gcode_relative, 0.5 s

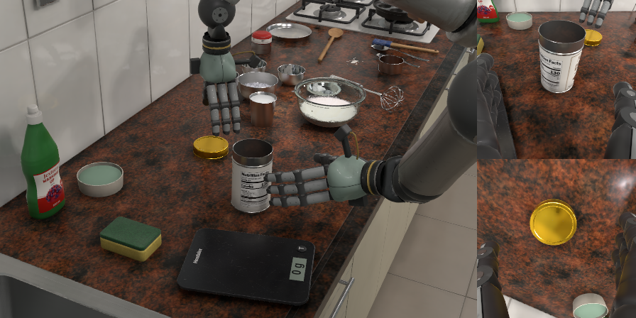R 485 -616 1007, 0 0 -100, 0 100 0, 126, tips 0 -76 145, 23 74 147, 0 74 147, -23 74 147. L 425 -296 1026, 52 -79 -32, -84 -54 -1, 126, tips 0 76 145, 23 -74 147, 0 -74 147, -23 -74 147. Camera 878 650 1657, -29 -82 -50, -95 32 2

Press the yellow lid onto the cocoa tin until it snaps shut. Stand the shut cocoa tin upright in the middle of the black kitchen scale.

T1 G91 G1 X9.9 Y-6.0 Z-66.9 A0.0 B0.0 C0.0 S103.6
T1 M100 (thumb) 0.0 14.9 -0.6
T1 M100 (index) 0.0 -14.4 -0.7
T1 M100 (middle) 0.0 -15.3 -0.7
T1 M100 (ring) 0.0 -14.5 -0.8
T2 G91 G1 X41.8 Y-65.9 Z-48.1 A-0.4 B0.4 C-0.5 S103.5
T2 M100 (thumb) 0.0 -14.8 0.4
T2 M100 (index) 0.0 16.4 0.4
T2 M100 (middle) 0.0 16.4 0.4
T2 M100 (ring) 0.0 16.4 0.4
